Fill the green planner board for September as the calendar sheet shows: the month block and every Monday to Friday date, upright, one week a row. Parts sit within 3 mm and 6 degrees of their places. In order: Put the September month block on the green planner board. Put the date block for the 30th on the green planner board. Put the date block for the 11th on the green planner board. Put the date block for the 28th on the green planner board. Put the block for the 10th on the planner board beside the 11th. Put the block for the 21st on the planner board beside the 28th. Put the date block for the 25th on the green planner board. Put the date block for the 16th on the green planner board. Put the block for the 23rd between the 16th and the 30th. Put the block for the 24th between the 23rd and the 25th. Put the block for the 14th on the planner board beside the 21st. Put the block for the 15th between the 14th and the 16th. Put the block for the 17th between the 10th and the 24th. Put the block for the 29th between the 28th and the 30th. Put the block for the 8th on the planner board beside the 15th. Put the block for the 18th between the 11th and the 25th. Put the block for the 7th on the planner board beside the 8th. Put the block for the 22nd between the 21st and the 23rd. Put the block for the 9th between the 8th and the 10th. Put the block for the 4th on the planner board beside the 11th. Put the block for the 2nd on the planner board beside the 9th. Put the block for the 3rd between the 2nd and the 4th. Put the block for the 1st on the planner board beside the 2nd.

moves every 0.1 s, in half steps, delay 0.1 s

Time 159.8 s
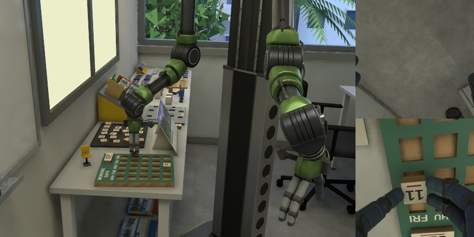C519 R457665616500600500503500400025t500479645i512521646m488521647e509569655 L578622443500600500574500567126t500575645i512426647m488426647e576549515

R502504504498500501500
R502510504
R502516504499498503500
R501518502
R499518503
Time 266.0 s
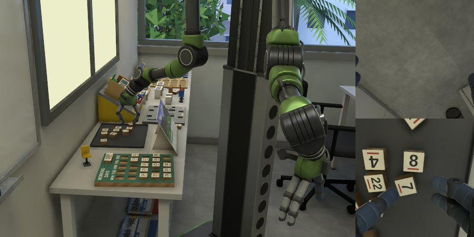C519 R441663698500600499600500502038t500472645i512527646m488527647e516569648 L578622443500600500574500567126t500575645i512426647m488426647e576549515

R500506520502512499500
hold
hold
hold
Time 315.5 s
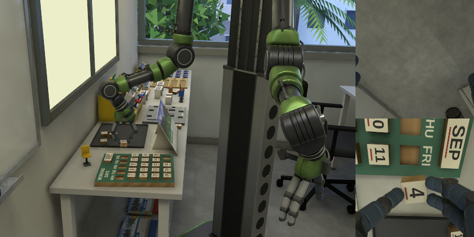C519 R445659622495600500401495485025t500479645i512521647m488521646e503569652 L578622443500600500574500567126t500575645i512426647m488426647e576549515

R503534477500512494500
R501526493
hold
hold
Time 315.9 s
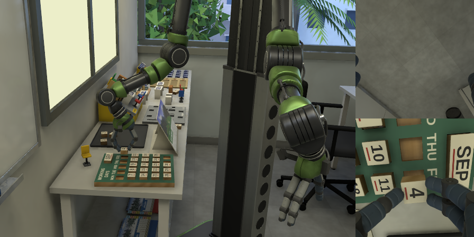C519 R446664616500600501400500496025t500479645i512521647m488521646e497568649 L578622443500600500574500567126t500575645i512426647m488426647e576549516

hold
hold
R499506503498502501500
R500510504500504500500
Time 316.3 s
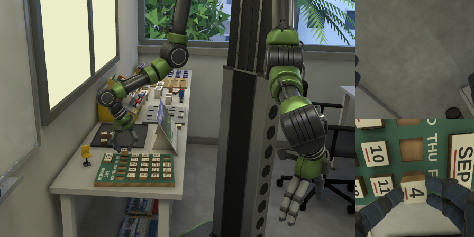C519 R446665616500600500400500496025t500479645i512521647m488521646e497568649 L578622443500600500574500567126t500575645i512426647m488426647e576549516

R502516504500504500500
R501518502
R501518502
R501516502
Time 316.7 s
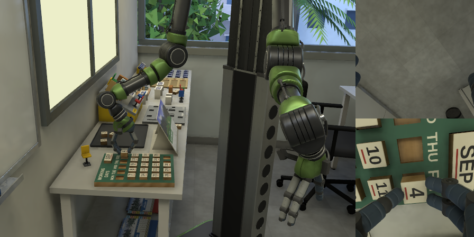C519 R446667616500600500400500498025t500479645i512521647m488521646e496568648 L578622443500600500574500567126t500575645i512426647m488426647e576549515

R501512502
R501510502
hold
hold
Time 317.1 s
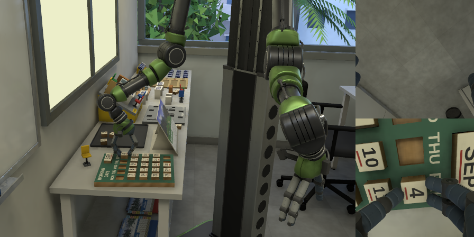C519 R446670616500600500400500498025t500479645i512521647m488521646e494568648 L578622443500600500574500567126t500575645i512426647m488426647e576549515

R499500503
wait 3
Rt500505499i500495499m500496499
Rt500501500i500499500m500499500
Rt500499500i500502500m500502500
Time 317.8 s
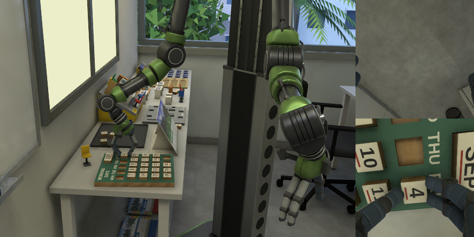C519 R446670616500600500400500498026t500478645i512521647m488521646e494568648 L578622443500600500574500567126t500575645i512426647m488426647e576549516

Rt500497500i500503500m500503500
hold
hold
hold
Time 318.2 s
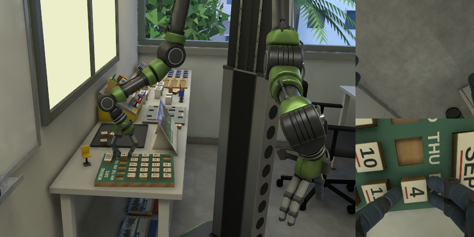C519 R446670616500600500400500498030t500476645i512523647m488524647e494568648 L578622443500600500574500567126t500575645i512426647m488426647e576549516

hold
R501494502t500498500
R501482502
R500466506500498500500t500496500i500502500m500502500
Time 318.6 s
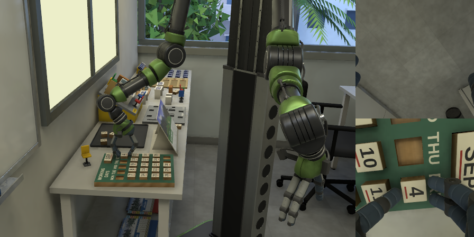C519 R446670616500600500400500498031t500476645i512524647m488524647e494568648 L578622443500600500574500567126t500575645i512426647m488426647e576549516

R497450512498494501500t500498500i500503500
R488450529499482503500m500502500
R475464554498464505500t500499500
R461482582500442504500m500501500
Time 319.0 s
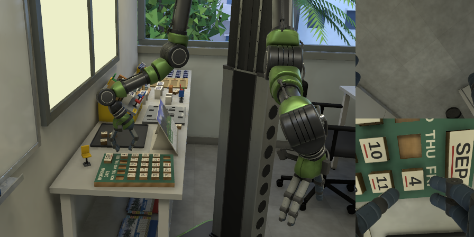C519 R445663618499600500400499494036t500473645i512526647m488526647e498568650 L578622443500600500574500567126t500575645i512426647m488426647e576549516

R445494608501420502500
R435500625504408498500
R431502635505400496500
R433504639505398496500
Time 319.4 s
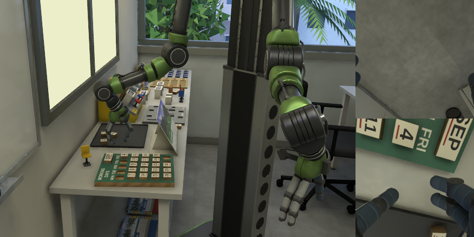C519 R437661634498600498411497455038t500472645i512527647m488527647e497568651 L578622443500600500574500567126t500575645i512426647m488426647e576549515

R431502640504398498500
R433504641504398500500
R433504641503396503500
R436504636503400503500
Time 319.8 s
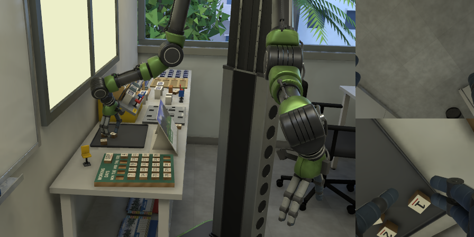C519 R425662657500600498451499413038t500472645i512527647m488527647e493568653 L578622443500600500574500567126t500575645i512426647m488426647e576549515

R438504626503406501500
R448508604504422500500
R462512575503444503500
R477514544503466503500
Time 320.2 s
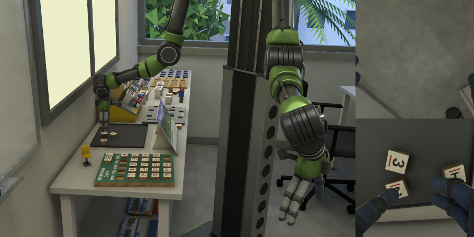C519 R415663676501600498499498400038t500472645i512527647m488527647e491568656 L578622443500600500574500567126t500575645i512426647m488426647e576549515

hold
R497504508501494502500
hold
hold
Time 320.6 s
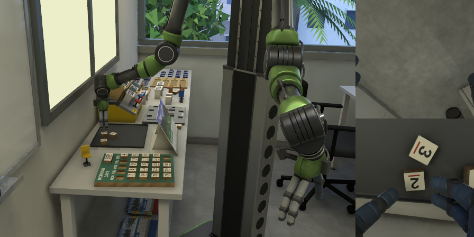C519 R411665684500600500519500402038t500472645i512527647m488527647e490567657 L578622443500600500574500567126t500575645i512426647m488426647e576549515

hold
R501510502
R501520502
R501532502
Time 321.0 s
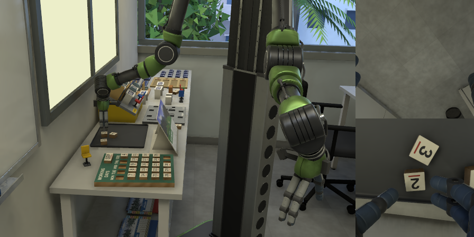C519 R411665684500600500519500402038t500472645i512527647m488527647e490567657 L578622443500600500574500567126t500575645i512426647m488426647e576549515

R501536502
R500532500
R500526500t500503501i500495500m500496500
R500516500t500504501i500494500m500495500
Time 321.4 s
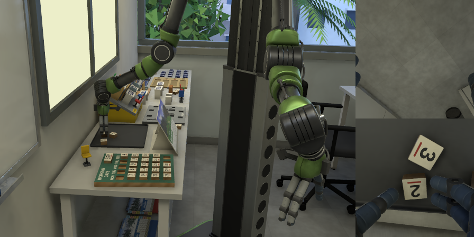C519 R411671684500600500519500402038t500472645i512527647m488527647e486566658 L578622443500600500574500567126t500575645i512426647m488426647e576549515

R503510501t500504500i500494499m500495500
R501504502t500506500i500494500m500495500
Rt500506500i500494500m500495500
Rt500501500i500499500m500499500
Rt500504498i500496498m500497499
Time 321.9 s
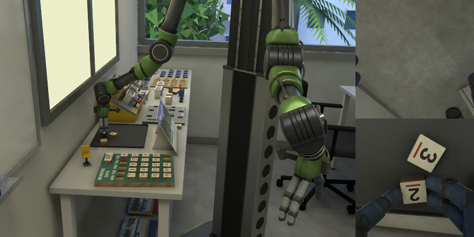C519 R411673684500600500519500402027t500477646i512520648m488521647e484566658 L578622443500600500574500567126t500575645i512426647m488426647e576549515

R501492502t500508497i500493497m500494498
R501478502t500512496i500491497m500491497
R503452501t500511496
R505434496i500491497
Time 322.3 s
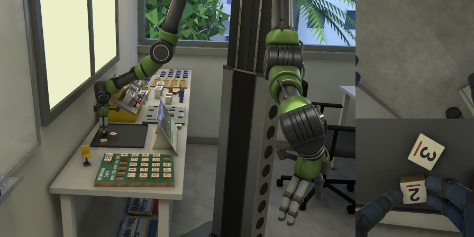C519 R411671684500600500519500402026t500478645i512520647m488521647e485566658 L578622443500600500574500567126t500575645i512426647m488426647e576549515

R510434483
R516446465500502500500
R527468435500504500500
R537484406500506500500
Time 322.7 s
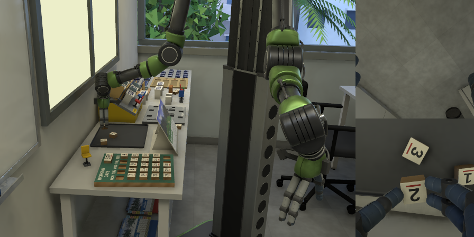C519 R413660680500600500519500402025t500478645i512520647m488521647e493568656 L578622443500600500574500567126t500575645i512426647m488426647e576549515

R547494380499506498500
R553496367499506498500
R557498361498506501500
R558500360498508501500
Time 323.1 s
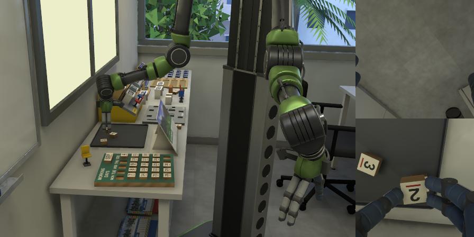C519 R421659659500600501515501401025t500478645i512520647m488521647e501569654 L578622443500600500574500567126t500575645i512426647m488426647e576549515

R558500360497508499500
R556498359497508499500
R556498359497508499500
R555498358
